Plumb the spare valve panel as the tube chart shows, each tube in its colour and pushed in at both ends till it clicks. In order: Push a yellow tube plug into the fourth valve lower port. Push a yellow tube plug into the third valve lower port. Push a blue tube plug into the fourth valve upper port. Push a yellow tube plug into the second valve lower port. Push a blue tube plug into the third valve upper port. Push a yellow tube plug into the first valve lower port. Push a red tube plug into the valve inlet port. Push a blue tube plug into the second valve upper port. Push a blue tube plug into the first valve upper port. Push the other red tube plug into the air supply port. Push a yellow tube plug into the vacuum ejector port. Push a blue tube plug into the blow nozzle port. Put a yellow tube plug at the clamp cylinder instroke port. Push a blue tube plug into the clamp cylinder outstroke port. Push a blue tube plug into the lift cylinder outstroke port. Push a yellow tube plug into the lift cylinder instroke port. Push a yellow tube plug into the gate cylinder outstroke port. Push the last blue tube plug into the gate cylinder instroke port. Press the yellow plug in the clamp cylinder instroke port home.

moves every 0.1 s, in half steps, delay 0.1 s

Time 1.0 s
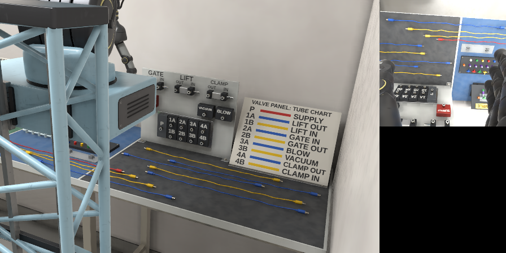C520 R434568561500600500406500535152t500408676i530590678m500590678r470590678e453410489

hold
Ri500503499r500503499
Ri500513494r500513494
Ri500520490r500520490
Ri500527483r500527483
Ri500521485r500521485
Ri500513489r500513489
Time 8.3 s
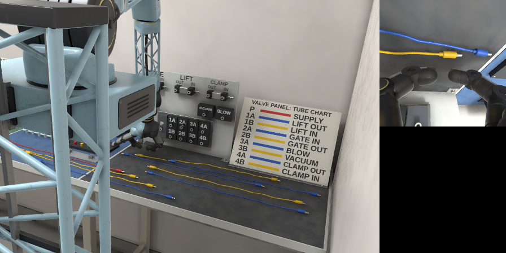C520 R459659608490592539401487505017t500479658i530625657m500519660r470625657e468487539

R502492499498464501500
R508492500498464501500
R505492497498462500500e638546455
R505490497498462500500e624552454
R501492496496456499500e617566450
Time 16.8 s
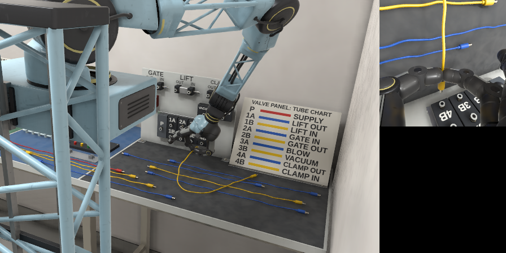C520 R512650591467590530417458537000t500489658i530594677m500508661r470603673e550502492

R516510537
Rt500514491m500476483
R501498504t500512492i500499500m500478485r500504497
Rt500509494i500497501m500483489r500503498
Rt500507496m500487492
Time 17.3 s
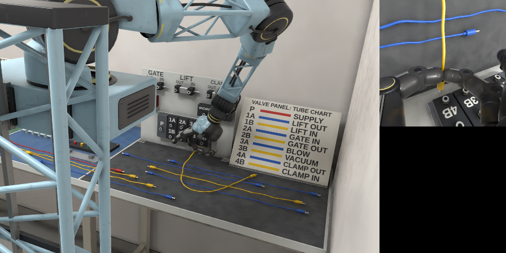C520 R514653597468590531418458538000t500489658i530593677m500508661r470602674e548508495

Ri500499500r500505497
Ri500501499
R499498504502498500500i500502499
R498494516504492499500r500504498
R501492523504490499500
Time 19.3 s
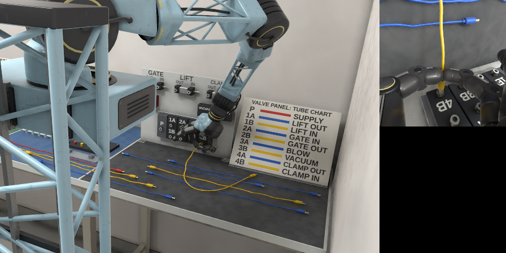C520 R515652604467589531416457533000t500488658i530594676m500508661r470595676e547512496

R504498507
R509496513
R514494520
R515494524
R514494528502500499500
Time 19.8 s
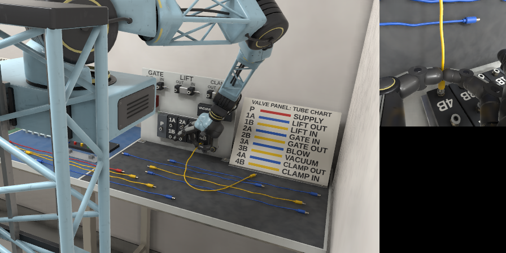C520 R516652605467589531416457533000t500488658i530594676m500508661r470594676e547513497

R514494528
R512492519
R508490508t500516489m500474481
R506490501
hold
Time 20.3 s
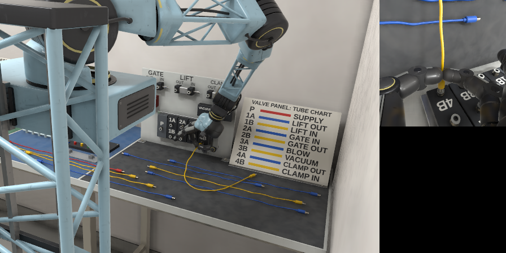C520 R516652605467589531415458532000t500488659i530594676m500508662r470594676e547513497

hold
hold
hold
hold
hold
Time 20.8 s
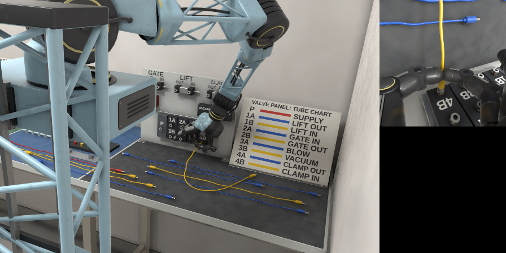C520 R516651604467589531415458532000t500488659i530594676m500508662r470594676e547512497

R505496505504502499500
R505496503507502498500
R508496510
R508498518
R510498525
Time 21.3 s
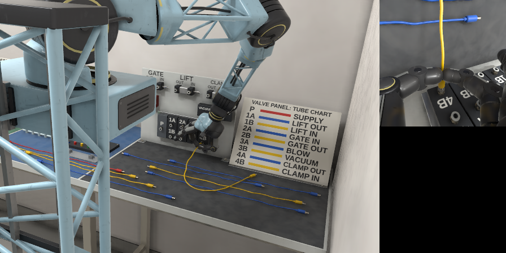C520 R516651604468589534415457532000t500488658i530594676m500508662r470594676e548511496

R515496530502502499500
R517494533
hold
R512490517
R507490504
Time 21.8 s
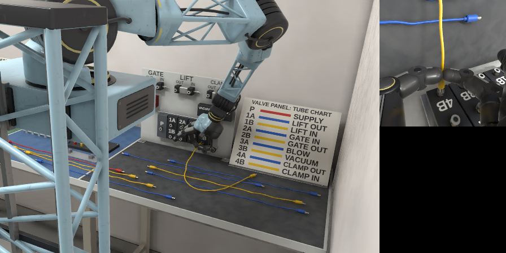C520 R515652605468589533415458532000t500488659i530594676m500508662r470594676e547513497

R508490502
hold
hold
hold
hold
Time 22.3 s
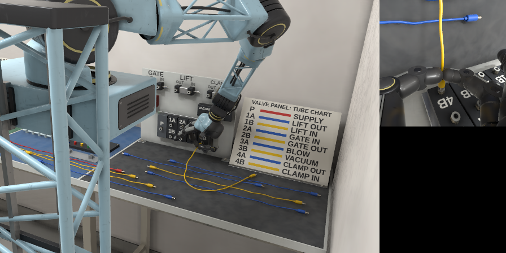C520 R516651604469589534415458532000t500488659i530594676m500508662r470594676e548511496

hold
R501498504t500516489i500501499m500475481r500501499
R499500504t500509493i500511495m500485488r500511495
Rt500497497i500517491m500501495r500517491
Rt500491499i500522487m500511498r500522487
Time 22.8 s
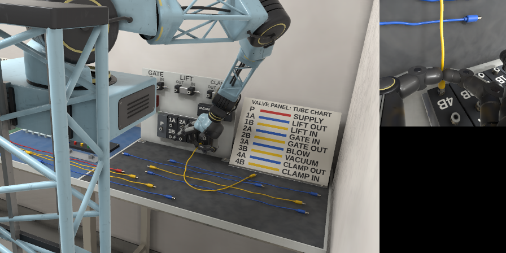C520 R516652604469589534415458532000t500488658i530601674m500508661r470601674e548511496

R501500504501502506500t500490500i500516489m500512499r500516489
R498504501500502510500i500512491r500512490
R498508500500502508500t500495501m500504501
R496506501t500498501i500505496m500500501r500505496
R498504501t500500501i500503497
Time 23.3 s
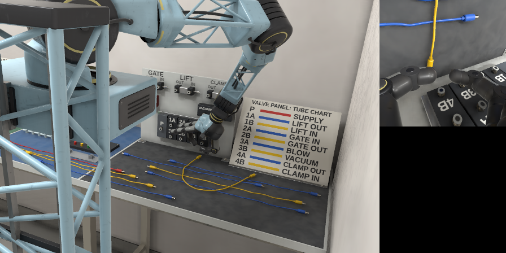C520 R515652605465587535418454533019t500478658i530622659m500520660r470618663e549515494

R498502500t500501500i500502498
Ri500503498r500505496
Rt500502500i500503497m500498500
Rt500505500m500495500r500502498
Rm500495500
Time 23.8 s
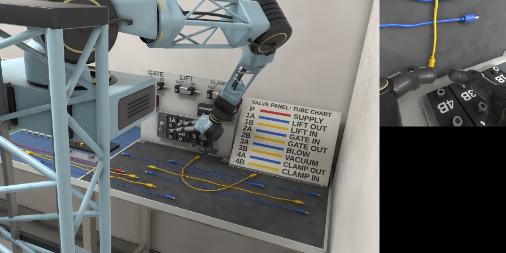C520 R515653605465587535418454533016t500479658i530624657m500518660r470624657e549516494

Rt500505500m500495500
Rt500504500m500495500
Rt500504500m500495500
Rt500504500m500495500
Rt500504500m500496500
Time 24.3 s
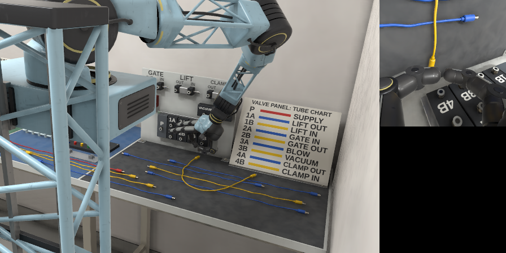C520 R515653605465587535418454533001t500485658i530625657m500510660r470624657e549516494

Rt500505500
Rt500501499m500497499
Rt500502498i500493506m500495497r500494505
Rr500493506
Ri500492506m500496498r500492506
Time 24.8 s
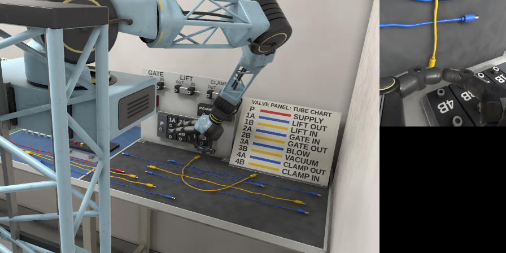C520 R515653605465587535418454533000t500488658i530622659m500508660r470622660e549516494

Ri500492506r500493505
Ri500493505r500494504
Rr500495503
Rt500501499
Rm500497498
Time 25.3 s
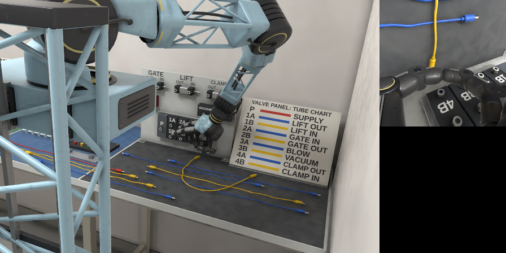C520 R515653605465587535418454533000t500488658i530612667m500507660r470611667e549516494

Ri500499501
Rr500500501
hold
Rt500501499
R500502500500500498500m500498499r500499500
